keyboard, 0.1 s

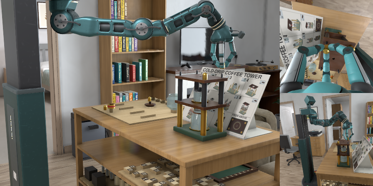R 343 138 1438, 5 100 0, -97 5 -22, 13, tips 0 -15 151, 13 7 151, -13 7 151. Base. Camera 1273, 0 18 98, 100 1 0

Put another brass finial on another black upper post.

> f2 x13
